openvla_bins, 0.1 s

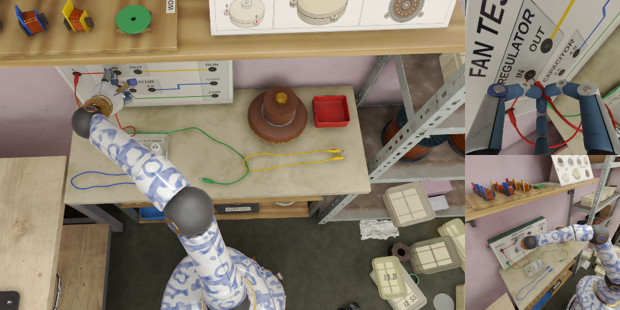R -331 -197 1072, -3 -49 87, 4 87 49, 8, tips 0 -10 130, 12 6 133, -12 5 133. Base. Camera 1129, -1 -36 -93

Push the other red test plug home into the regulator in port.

128 126 129 128 128 128 0 128 128 128 128 128 128 128 128 128 128 128 128
